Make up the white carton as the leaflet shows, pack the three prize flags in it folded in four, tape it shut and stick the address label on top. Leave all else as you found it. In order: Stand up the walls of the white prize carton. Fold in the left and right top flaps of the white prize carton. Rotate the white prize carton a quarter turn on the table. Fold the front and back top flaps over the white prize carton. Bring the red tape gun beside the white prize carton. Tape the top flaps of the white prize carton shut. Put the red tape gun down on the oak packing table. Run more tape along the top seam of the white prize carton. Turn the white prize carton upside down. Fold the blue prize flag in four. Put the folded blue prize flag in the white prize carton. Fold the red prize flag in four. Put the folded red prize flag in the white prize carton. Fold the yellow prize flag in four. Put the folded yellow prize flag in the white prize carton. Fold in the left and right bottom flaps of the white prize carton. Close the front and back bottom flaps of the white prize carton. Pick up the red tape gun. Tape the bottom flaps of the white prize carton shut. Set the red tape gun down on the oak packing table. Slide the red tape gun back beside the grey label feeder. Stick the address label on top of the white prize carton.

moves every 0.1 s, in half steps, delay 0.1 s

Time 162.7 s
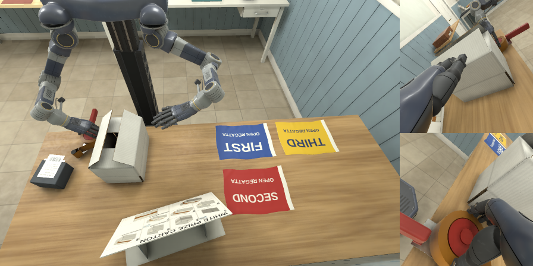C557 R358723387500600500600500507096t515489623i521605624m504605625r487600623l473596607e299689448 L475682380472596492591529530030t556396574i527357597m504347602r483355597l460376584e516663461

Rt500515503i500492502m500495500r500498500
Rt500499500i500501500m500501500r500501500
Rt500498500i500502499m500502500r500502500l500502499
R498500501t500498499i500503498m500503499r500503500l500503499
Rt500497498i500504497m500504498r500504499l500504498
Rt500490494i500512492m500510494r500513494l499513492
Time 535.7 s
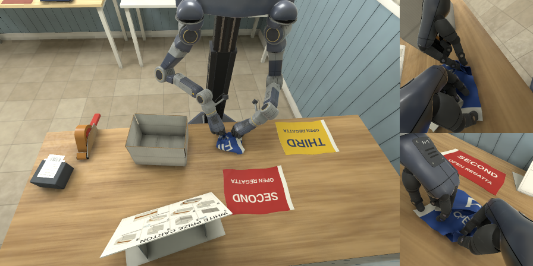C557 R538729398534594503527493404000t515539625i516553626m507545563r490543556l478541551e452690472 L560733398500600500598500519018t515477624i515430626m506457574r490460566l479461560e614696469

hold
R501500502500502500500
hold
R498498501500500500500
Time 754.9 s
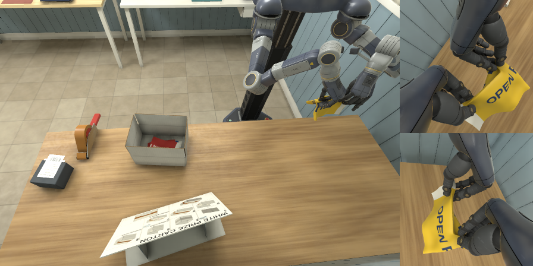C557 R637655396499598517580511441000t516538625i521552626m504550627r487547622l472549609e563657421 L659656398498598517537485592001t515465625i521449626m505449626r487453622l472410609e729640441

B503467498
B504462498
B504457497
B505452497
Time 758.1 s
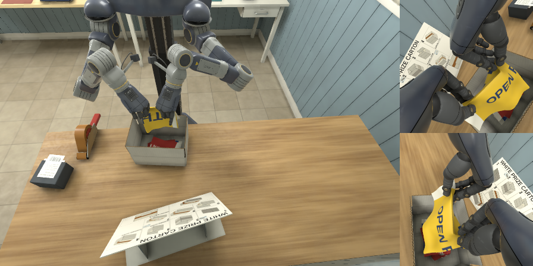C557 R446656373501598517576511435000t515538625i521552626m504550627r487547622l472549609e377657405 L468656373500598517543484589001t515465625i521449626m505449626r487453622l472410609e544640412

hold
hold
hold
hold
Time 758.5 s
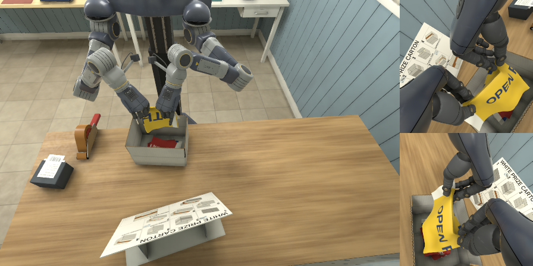C557 R447655373500598517576511436000t515538625i521552626m504550627r487547622l472549609e377657404 L469656373500598517543484589001t515465625i521449626m505449626r487453622l472410609e544640412

hold
hold
hold
R498520504 L498520504
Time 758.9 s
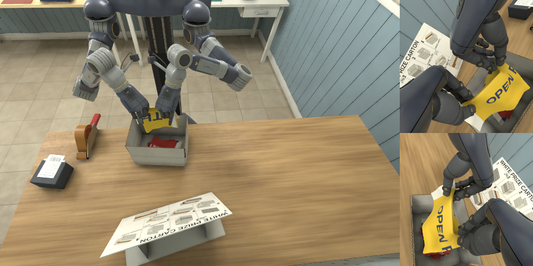C557 R446655373500598517576511435000t515538625i521552626m504550627r487547622l472549609e377657404 L469656373500598517543484589001t515465625i521449626m505449626r487453622l472410609e544640412

R496542505503500500500 L496542505503500500500
R494548505504500499500 L495548504504500499500
R494548505504500499500 L495546504
R494548505 L495546504503500500500
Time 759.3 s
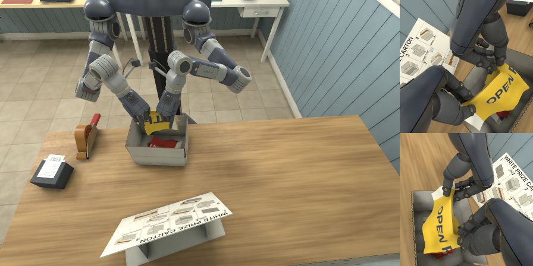C557 R446663374500598519576512436000t515538625i521552626m504550627r487547622l472549609e376662407 L468663374500598519543483588001t515465625i521449626m505449626r487453622l472410609e544645413

R495548506503500500500 L496548505503500500500
R495548506503500500500 L496548505504500499500e501522512
R494548505503500500500 L495546506e500518510
R495546506503500500500 L495546506503500500500
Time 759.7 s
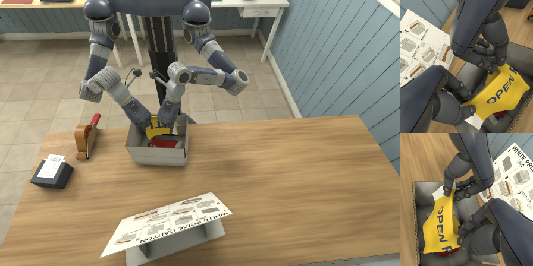C557 R445674375500598522575514436000t515538625i521552626m504550627r487547622l472549609e374669413 L467674374500598522543480588001t515465625i521449626m505449626r487453622l472410609e544651416

R496546508504500499500 L496546508504500499500
R497546512507500500500 L498546511509500498500
R496546518513500500500 L498544517513500500500
R499544521516500501500 L499542521516500501500
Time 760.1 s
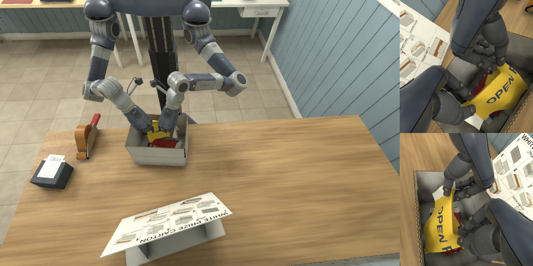C557 R444685376501597526576517437000t515538625i521552626m504550627r487547622l472549609e374675418 L467685376501596527543476587001t515465625i521449626m505449626r487453622l472410609e543657419

R500542523517500499500 L501542524516500501500
R498540524517500499500e497514515 L501542524516500501500e500514510
R498542524516500501500 L500542523517500499500
R499544521513500500500 L500542520513500497500
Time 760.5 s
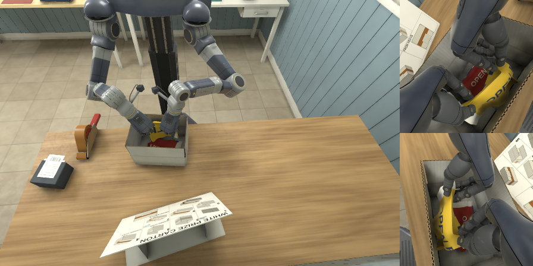C557 R444694381501592538576524439000t515538625i521552626m504550627r487547622l472549609e374679422 L467694381500592538544466583001t515465625i521449626m505449626r487453622l472410609e543661422

R499546516510500500500 L499544518509502498500
R498546511506500501500 L500546513506500501500
R499544508503500500500 L500544507503500500500
R499538498494500499500 L500536497494500499500
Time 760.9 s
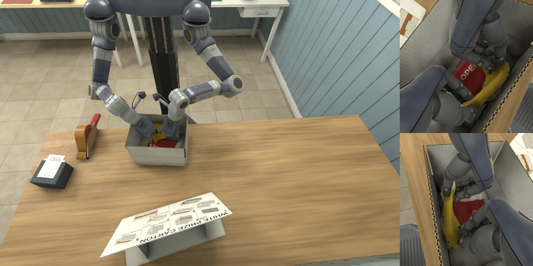C557 R444704385501589546576529442000t515538625i521552626m504550627r487547622l472549609e374683427 L467705385501589546543459580001t515465625i521449626m505449626r487453622l472410609e542666425

R499528488486500501500 L500528487486500501500
R498520481480500500500 L499520483480500500500
R499518478479500499500 L500516477477500500500
R499516476478500501500 L499516476478500501500e504504512
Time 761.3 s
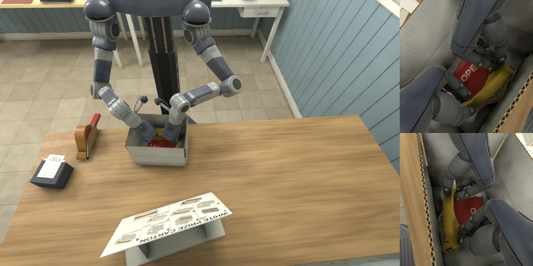C557 R444712382501592538576524439000t515538625i521552626m504550627r487547622l472549609e374686431 L467712382501593538543466583001t515465625i521449626m505449626r487453622l472410609e542669428

R498516474478500501500 L501516474480500500500
R498518471477500500500 L500518470479500499500
R499518468477500500500 L499518468477500500500
R497518467478500501500 L500518467478500501500
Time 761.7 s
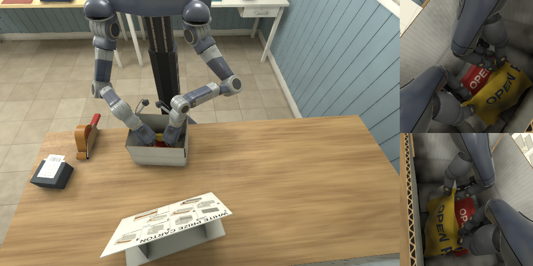C557 R444716375500597522576514436000t515538625i521552626m504550627r487547622l472549609e374687434 L467716375501597523544479588001t515465625i521449626m505449626r487453622l472410609e542671431

R499518468480500500500 L500518467480500500500
R498512481487500500500 L500510480487500500500
R498504494
hold
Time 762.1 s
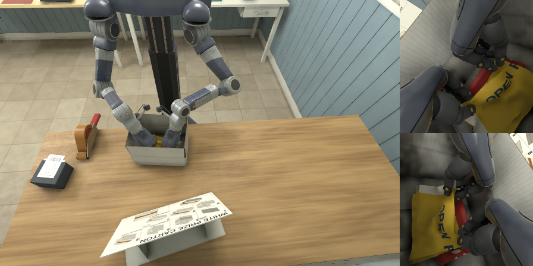C557 R444720368500600509576506435000t515538625i521552626m504550627r487547622l472549609e375688436 L466720368501600509544491589001t515465625i521449626m505449626r487453622l472410609e541674433

hold
hold
R495496504t501516495i499492497m501495497r500502500l500502500 L502498503t501486495i499508497m500503498r500498500l501502501
R494496505t500505497i500501499m500504498r500508500l499505500 L505498504t500495498i500499499m499495499r499491500l500507502
Rt500493499i500511500m500512500r499520502l499515501 L505498504t500505500i500488501m499488500r499482502l501516501
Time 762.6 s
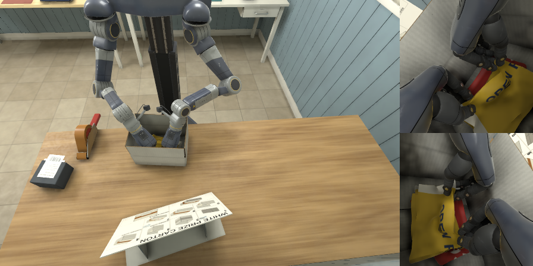C557 R443719368500600509576506435000t515538625i521553626m504550627r487547622l473549609e374689436 L467720368500600509544492590001t516464625i521448626m504449626r487453622l472410609e541674433

R497496502t500488499i500514500m500514499r500514500l500517500 L502492503t499510500i500486500m500486500r500486500l500515500
R497472502t499487500i500513499m500513499 L500470503t499511500i499486499m500489500l501509499
R500444503503500500500t499493500i500506499m500507499r501504499l501507499e490480470 L500446503503500500500t500506500i500494499r501495499l499502500
R501432504504500499500i500501499r500504500 L499434506t500502500i500499499l500504499
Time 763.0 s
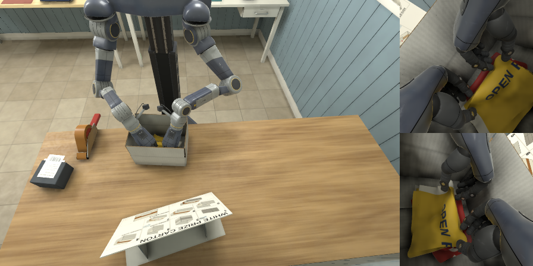C557 R443717368500600509576506435022t515529624i521566626m504564625r487563622l472566609e374688435 L467717368500600509544492590022t515472624i521434626m504435625r487437622l472427610e542673433

R500434507504500499500i500499500r500503500 L498434507504500499500i500501500e507468470
R500434510507500500500 L499434508507500500500e507464467
R500434513508500501500 L498434511507500500500t500499500e504466469
R498434511507500500500 L498434511507500500500e501468472
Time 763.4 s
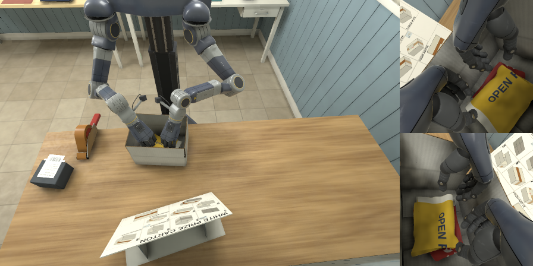C557 R443702370500599513576508435026t515526624i521567625m504567625r487567622l472569609e373683428 L467702369500599513544488589026t515474624i521433625m504433625r488433622l472431609e544666427

R500436513507500500500 L498434511507500500500e501466472
R498436511506500501500 L500436513506500501500e501466474
R498434511504500499500 L498436511504500499500
R500434510 L500434510504500499500
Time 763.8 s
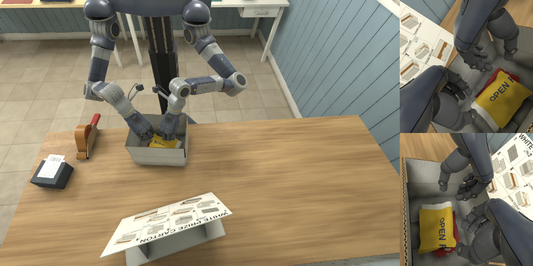C557 R443688372500598518575511435026t515526624i521567625m504567625r487567622l472569609e372677420 L467688372500598517543484589025t515473624i521433625m504433625r488433622l472431609e544659421

R500436510503498500500 L500434510
R498436511 L498436511503500500500
R498438511503500500500 L498440511e499462478
R499462508 L500462507
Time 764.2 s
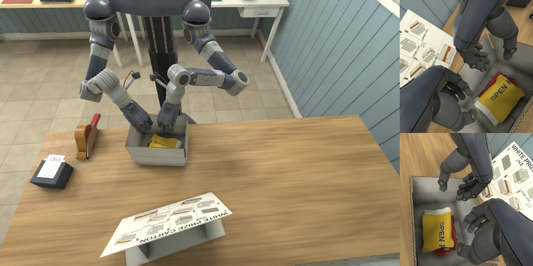C557 R443673374500598519576512436026t515526624i521567625m504567625r487567622l472569609e374670413 L467673374500598520543482588025t515473624i521433625m504433625r488433622l472431609e543652416

R501488504
hold
hold
R489504506498494494500t500503500i500496500m500496500r500495500l500496500 L502502499500510500500t500505500i500496500m500496500r500495500l500495500
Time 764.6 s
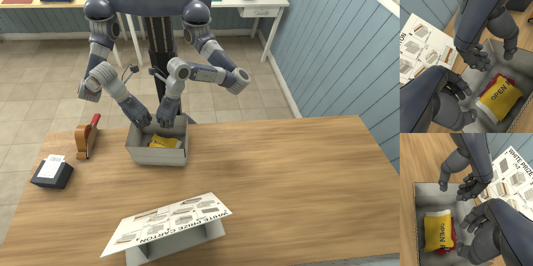C557 R443669375500598520576513436026t515526624i521567625m504567625r487567622l472569609e374667411 L467669374500598520543482588025t515473624i521433625m504433625r488433622l472431609e544648415

R477506510494488489500t500504500i500495500l500495500 L503506498498520501500t500513500i500487500m500488500r500487500l501489500
R473506511490486487500i500495500m500495500r500495500 L503506498497522502500t500521500i500480500m500483500r500479500l499480500
R474508512490486487500t500503500i500495500m500495500r500494500l500495500 L504506499495522504500t500525500i500476500m500480501r500481501l500478497
R474508512492486486500t500503500i500495500m500495500r500495500l500495500 L506506498495522504500t501523500i500476500m500476501r500479500l500479493
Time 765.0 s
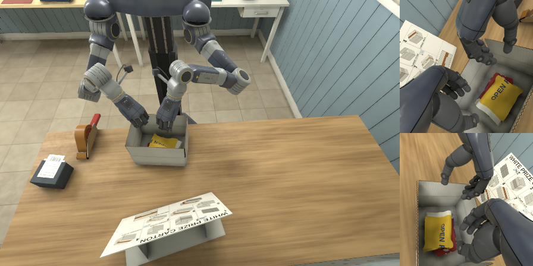C557 R439670376505598516581505441018t515530624i521562625m504563625r487562622l472565609e371671416 L468670373502598519554483583049t515485624i521420626m504421625r488420622l472418610e544650416

R476506511492486486500t500503500i500495500m500495500r500494500l500495500 L508506497497522502500t500519498m500479499r500480499l501486494
R476508511492486489500t500503500i500495500m500495500r500494500l500495500 L506508498497522502500m500486499l500491496
R474508509492488489500t500504500i500495500m500495500r500494500l500495500 L505508496495522504500i500496499
R474508509493486488500i500494500m500495500l500495500e484520532 L505506496497522502500
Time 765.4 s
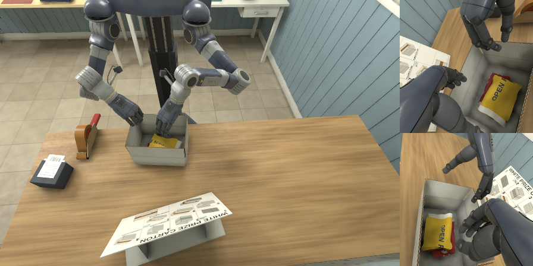C557 R434672378514598511587493451009t515533624i521556626m504557625r487555622l472559609e368678423 L470672372503599516568487572096t515511623i521397625m504395625r488395622l472396603e546653419

R476508511493486488500t500504500m500495500l500496500 L506506498497522502500
R476508511490486487500t500504500 L504506499497522502500
R476506511490486487500t500504500 L506506498496522501500
R476508511492486489500t500504500 L506506498494522502500e504500505
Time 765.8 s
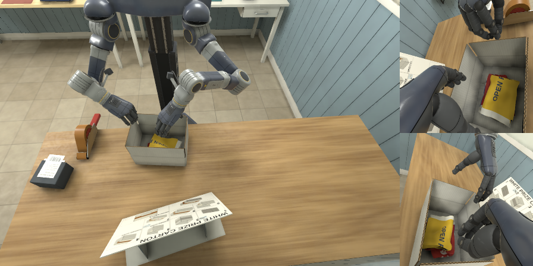C557 R429674379522597506590482461000t515538624i521551626m504551625r487551622l472553609e365682431 L471673371503599513579490560096t515512623i521395624m504393625r488393622l472396603e546655420

R476508511493486488500t500504500 L505506496495522504500
R476508511493486488500t500503499i500497499m500499500 L506508498497522502500
R474508509492486489500t501512495i499492496m501497498 L506508498497522502500
R474508509492486489500t502514494i499491496m501496498 L506506498497522502500
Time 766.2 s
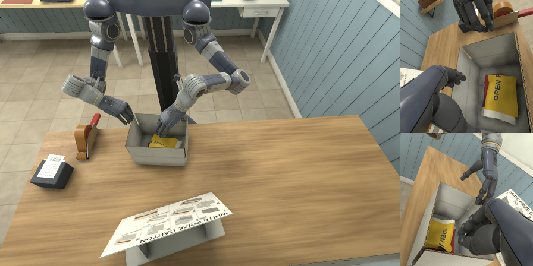C557 R424675381531595503591471472000t515540624i521551626m504550625r487551622l472553609e365686437 L472675370503600509589493546096t515512623i521395624m504393625r488393622l472397603e546656421

R476508511492486486500t501506498i500496498m500499499 L506506498497522502500
R476508511492486486500t501502500i500498499m499500500 L505506496497522502500
R474508509492486489500t501501500 L505506496497522502500
R476510511492486489500 L506506498497522502500
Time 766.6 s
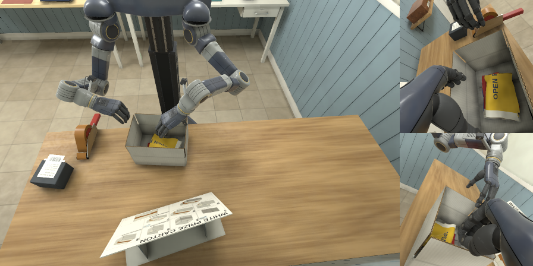C557 R419677383540591500590460484000t515542624i522551625m504549625r487551622l472553609e366689442 L474677369503600506595496530096t515512623i521395624m504393625r488393622l472397603e546657421

R477512510493486488500m501500500 L506506498496522501500
R482518509494488489500 L506506498496522501500
R486526508494490492500 L506508498495522504500
R494536505 L506512498495522504500
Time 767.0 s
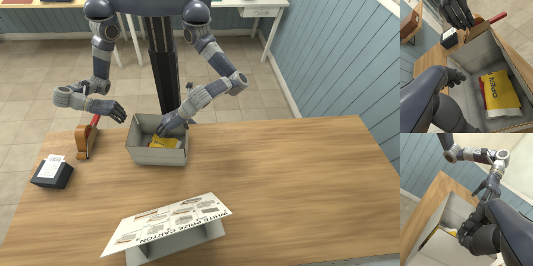C557 R414680385549587499587452496000t515541624i521551625m504550625r487551622l472553609e366690446 L475678368502600502599498513096t515512623i521395624m504393625r488393622l472397603e545657421

R501544504 L506518498497520502500
R505546504 L503532500498512501500e498506501
R504546502 L501546502500504500500
R504546502 L501550502
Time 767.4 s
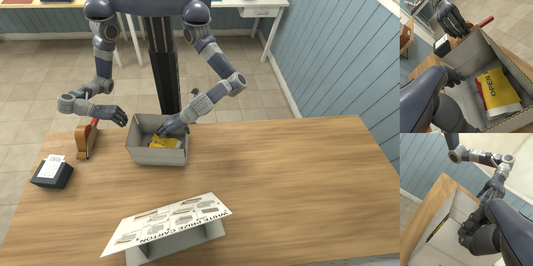C557 R414690385550587499587450499000t515541624i521551625m504550625r487551622l472553609e369693450 L476683367500600500600500499096t515512623i521395624m504393625r488393622l472397603e544659421

R504542502 L500546503
R504526502 L501528502
hold
L500500503
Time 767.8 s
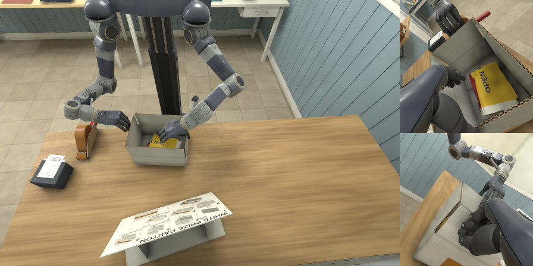C557 R415698385550587499587450499000t515541624i521551625m504550625r487551622l472553609e372695453 L476693367500600500600500498096t515513623i521395624m504393625r488393622l472397603e543663423

hold
hold
R514496502 L494498502t501499501
R531492501501500504500 L488496501
R537492502500500510500 L481496502
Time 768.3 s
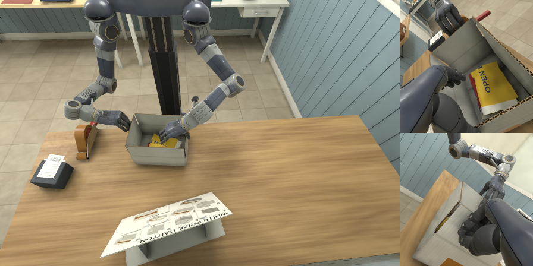C557 R416698385550587499587450499000t515541624i521551625m504550625r487551622l472553609e372695453 L476693367500600500600500499096t515513622i521395624m504393625r488393622l472397603e543663423

R537496502498500511500t501503499 L475496504t500497501
R537504502498500511500 L470498503
R534512502500500513500e497496492 L467502503
R531518501501500514500 L464506502t501495502
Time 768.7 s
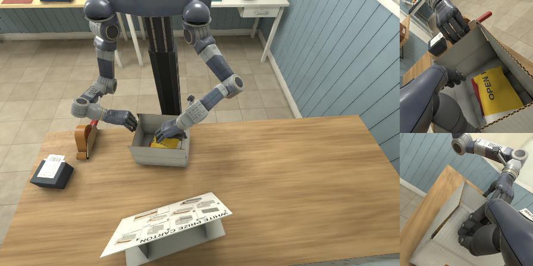C557 R424698385543590499590457499000t515541624i521551625m505548624r487551622l472553609e373694451 L471692367500600500600500499096t514515622i521395624m504393625r488393622l472397603e541663421

R527524502501500514500 L462510504t501493502
R524528502500500513500 L461514505t502492503
R520530503500500513500i500499500 L462518504t502490504e484502489
R512530503501500512500t501503499 L465522504t502489504
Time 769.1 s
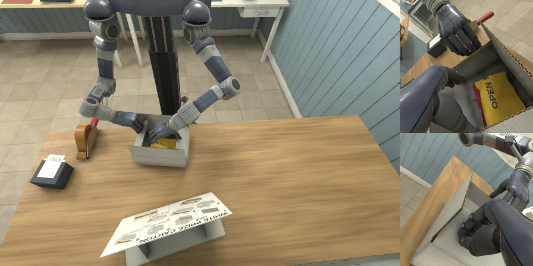C557 R430702385533594499594467499000t515540624i521549625m505549625r487551622l472553609e373694450 L464695367500600500600500499096t514517621i521395624m504393625r488393622l472397603e537664419

R507526502502500509500 L470526503t502489504
R502520503500500507500 L472528503
R500514503 L477530503t502491503
R500510503500500503500t501510496i499493497m500497499 L482532503t501491503
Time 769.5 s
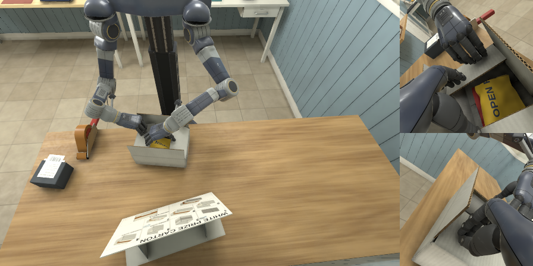C557 R431706385527596499596473498000t515541624i521551626m504550625r487551622l472553609e374694449 L457700367501600500600499499096t515513623i521395624m504393625r488393622l472397603e534665418

Rt503521490i498487494m500494497 L487530503
Rt504528486i498483492m500492496 L492526503t501493502
L495522504t500495501
L497514502t500496501m501500500
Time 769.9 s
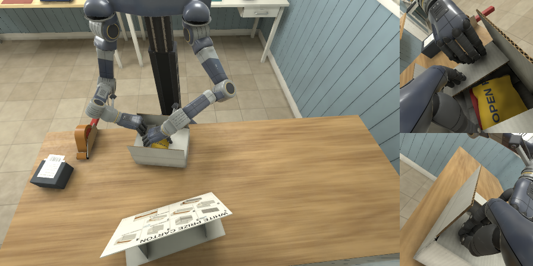C557 R431707385525597499597475498000t514544622i520550625m504549624r487551622l472553609e374694449 L455706367500600500600500499096t516509624i521395624m503393625r488393622l472397603e532668418

Rt505524488 Lt500497501
Lt500498501
Lt500498500
L500504503t500499500
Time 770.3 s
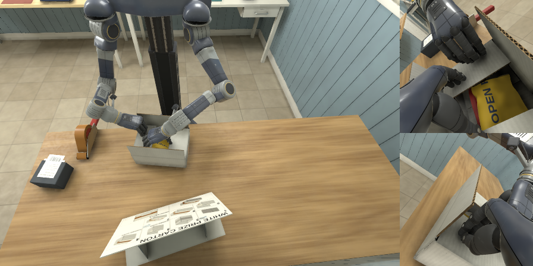C557 R431707385525597499597475498000t513546622i521551625m503549625r487551622l472553609e374694450 L454707367500600500600500499096t516509624i521395624m504394625r488393622l472397603e532669419

Lt500499500
Rm501494496 Lt500499500
R498500501t505522487i499484492 Lt499500500m500499500
Rt504518490i500486494m501495497
Rt503510494i501491496m501497499
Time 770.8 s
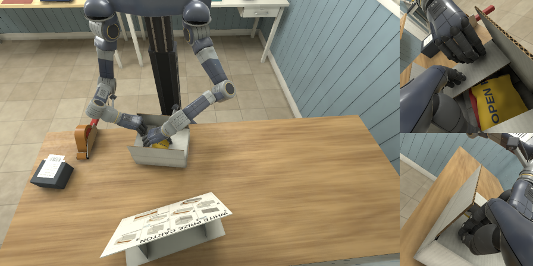C557 R431707385525597499597475498000t513546622i520551625m503549624r487551622l472553609e374694450 L454707367500600500600500499096t516511623i521395624m504394625r488393622l472397603e531669419

Rt501501499i499496499m501500500 Lm500498500
Rt499491503i497504502m501501501
Rt500492502
Rt500493502
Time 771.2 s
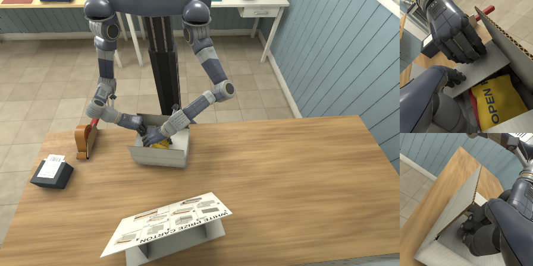C557 R431708385525597499597475498000t514548620i523551626m503549625r487551622l472553609e374694450 L454707367500600500600500499096t515511623i521395624m504394625r488393622l472397603e531669419

Rt500493501i501500500
Rt499494501i501501500 Lt500499499
Rt499494501
Rt499494502m499502501
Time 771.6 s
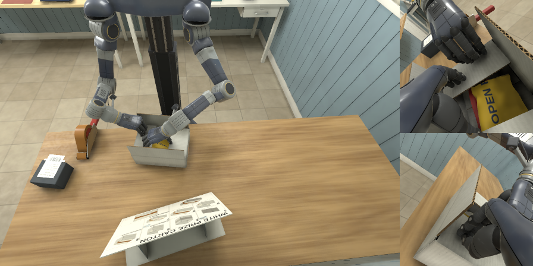C557 R431707385525597499597475498000t514546619i523549625m504548624r487551622l472553609e374694450 L454707367500600500600500499096t515511623i521395624m504393625r488393622l472397603e531669419

Ri501503501 Lt500498500
Rt499494501i501504501 L500504503t500497501
hold
Ri501504501m500502501
hold
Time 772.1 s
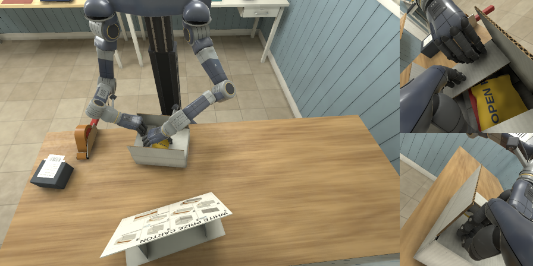C557 R431707385525597499597475498000t513542620i523549625m503550625r487551622l472553609e374694450 L454707367500600500600500499096t515511622i521395624m504393625r488393622l472397603e531669419

Rt501506499i500500501m501498499 Lm500500501
Rt503518494i499493497m501495497
Rt504526489i498487494m501492496
Rt503519492i498490495m501494496 Lt499497501
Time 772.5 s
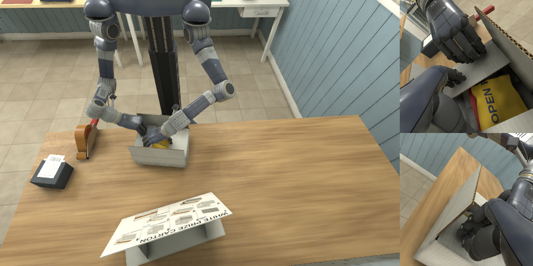C557 R431707385525597499597475498000t513544620i523548625m503550625r487551622l472553609e374694450 L454707367500600500600500499096t515511622i521395624m504393626r488393622l472397603e531669419

Rt501507498i496499500m501496498
Rt499494503i498504502m501499500
Rt499489504i498505502m500501500
Rt499489504m500500499
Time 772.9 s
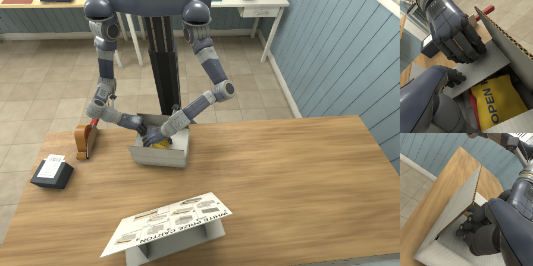C557 R431707385525597499597475498000t514552618i524549625m504550625r487551622l472553609e374694450 L454707367500600500600500499096t515511623i521395624m504393626r488393622l472397603e531669419

Rt498490503i500502501 Lm500500499
Rt498490503 Lt500497500
Rt498490502i501502500m501500500
Rt498490502i501503501
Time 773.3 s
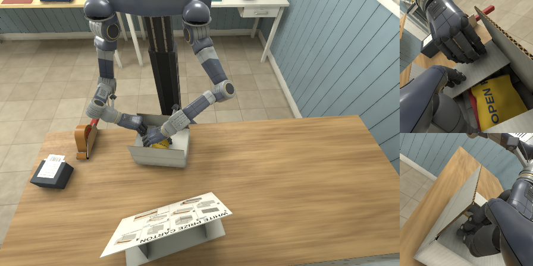C557 R431708385525597499597475498000t514550618i523549625m503550625r487551622l472553609e374694450 L454707367500600500600500499096t515510623i521395624m504393625r488393622l472397603e531669419

Ri502504501 Lt500497501
Rt497490502
Lm501500501
Ri502505502m500501501
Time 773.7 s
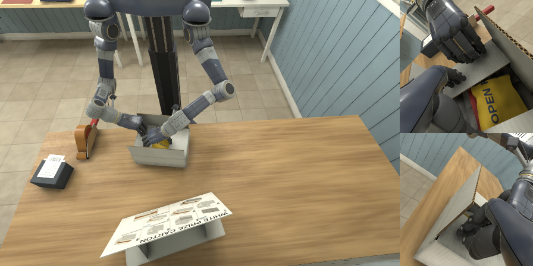C557 R431707385525597499597475498000t514548617i524548625m504549624r487551622l472553609e374694450 L454707367500600500600500499096t515509623i521395624m504393625r488393622l472397603e531669419

Rt496491503 Lt500498501
Rt496484504i502508502m499503502
Rt495485503
Rt498490502i499501500m500501500 Lt500499500
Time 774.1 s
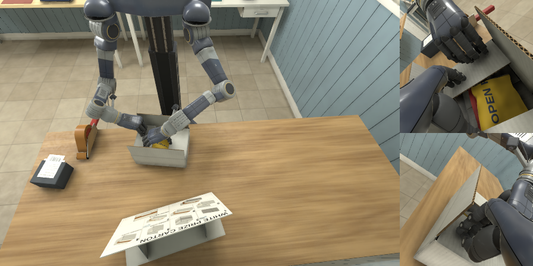C557 R431707385525597499597475498000t513540619i526553627m504549625r487551622l472553609e374694450 L454707367500600500600500499096t515509623i521395624m504393625r488393622l472397603e531669419

Rt501497502i498499500
Rt502499502i498498500
Rt502500502i498497499
Rt502501501
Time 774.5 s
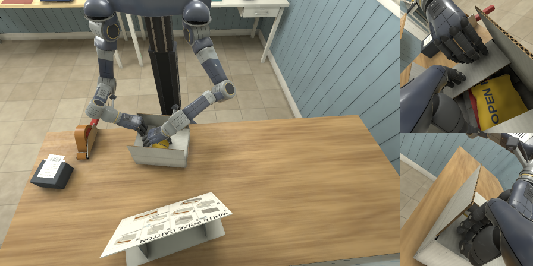C557 R431707385525597499597475498006t511532621i524555627m504550625r487551622l472553609e374694450 L454707367500600500600500499096t515509623i521395624m504394625r488393622l472397603e531669419

Rt502501501
Rt503501501i499499500 Lm500501500
R500500503t502501501
R501480504497504500500t502502501 Lt501499500
R499454506494510499500t502502501
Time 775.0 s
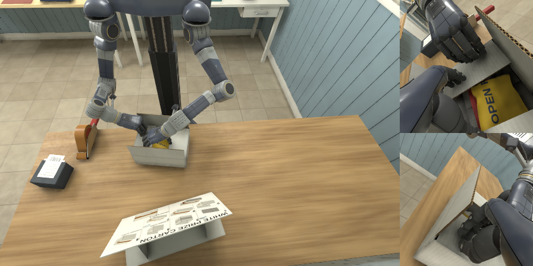C557 R431707385525597499597475498003t513533623i522551626m504550625r487551622l472553609e374694450 L454707367500600500600500499096t515509623i521395624m504394625r488393622l472397603e531669419

R495440506494514499500t502503501i499499499
R495438506494516499500t501504501 Lt500499500
R496440505492514499500t501504501
R496440505492514499500t500505500
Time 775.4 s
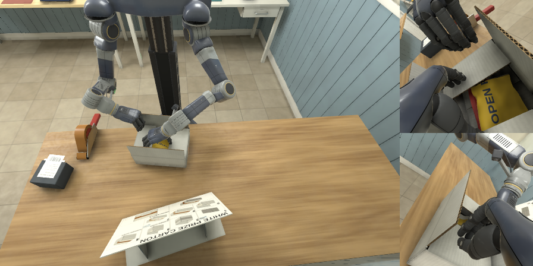C557 R430695386525596493596474490000t515536624i521550625m504550625r487551622l472553609e373694450 L454707367500600500600500499096t516509623i521395624m504394625r488393622l472397603e531669419

R499446518492516499500t500505499i500501500 Lt500498501m500500501
R503454533492518499500t501511496i499495498m500498499 Lt500499500
R505470546492518499500t503521491i499488495m501495497
R509486558493516500500t504526487i498484493m501493496 Lt500498500
